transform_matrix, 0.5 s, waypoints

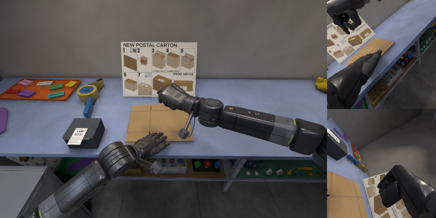R 613 -10 963, 66 34 -67, 30 70 64, 0, tips 21 44 80, 17 47 124, 6 43 74, -10 40 66, -22 39 60. L 440 19 815, 6 -20 -98, -91 39 -14, 28, tips 55 -104 74, 26 -141 101, 5 -153 102, -18 -145 98, -39 -121 88. Base. Head -2 37. Camera 112 -3 1360, 75 -2 -66, -3 -100 0
right matrix: -0.691 0.300 0.658 0.613 0.626 0.703 0.337 -0.010 -0.361 0.644 -0.674 0.963; gripper: 0.000; thumb: 0.021 0.044 0.080; index: 0.017 0.047 0.124; middle: 0.006 0.043 0.074; ring: -0.010 0.040 0.066; little: -0.022 0.039 0.060
left matrix: -0.410 -0.910 0.061 0.440 -0.899 0.391 -0.197 0.019 0.155 -0.135 -0.979 0.815; gripper: 0.028; thumb: 0.055 -0.104 0.074; index: 0.026 -0.141 0.101; middle: 0.005 -0.153 0.102; ring: -0.018 -0.145 0.098; little: -0.039 -0.121 0.088
base: 0.000 0.000 0.000
head: -0.031 0.653

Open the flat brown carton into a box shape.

right matrix: -0.448 0.849 0.280 0.630 0.859 0.323 0.396 -0.017 0.246 0.418 -0.875 0.905; index: 0.017 0.048 0.125
left matrix: -0.409 -0.910 0.061 0.440 -0.899 0.391 -0.196 0.019 0.155 -0.135 -0.979 0.815; gripper: 0.029; thumb: 0.056 -0.103 0.074; index: 0.027 -0.143 0.097; little: -0.040 -0.123 0.085
